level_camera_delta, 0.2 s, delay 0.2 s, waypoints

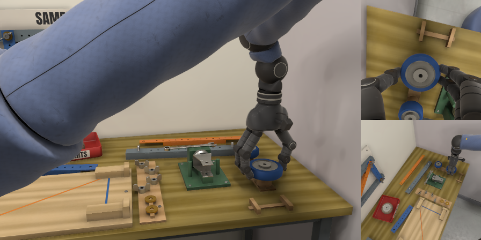R 218 377 767, -1 100 -1, -95 -1 -30, 84, tips 0 -56 176, 15 51 178, -15 50 178. Base. Camera 434, -1 30 95, 100 2 0

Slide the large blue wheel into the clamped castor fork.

R475496487499500500485t500522498i500482498m500482498 B500501500
